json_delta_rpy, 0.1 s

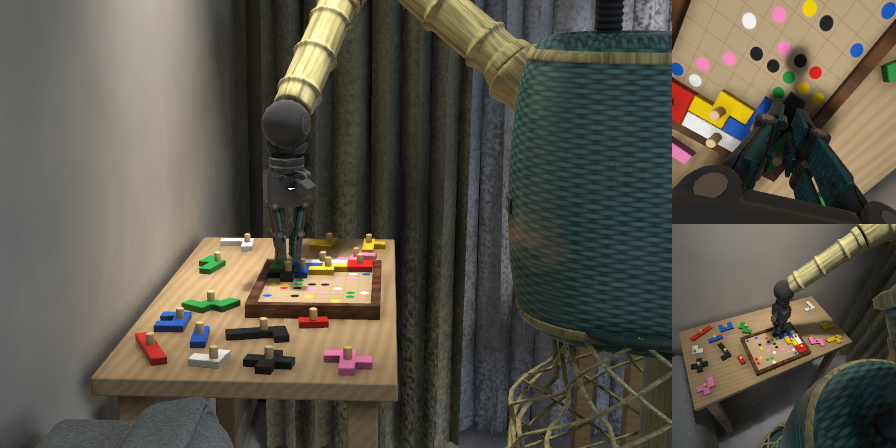R 589 -94 70, 0 0 -100, 95 31 0, 13. Camera 407 1597 502, 5 -97 -22, -100 -5 0

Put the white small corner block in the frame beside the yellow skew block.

{"arm": {"position": {"x": 2.5, "y": 15.5, "z": 0.9}, "rotation": {"roll": 0.0, "pitch": -0.1, "yaw": 4.3}, "grip": 0.23}}
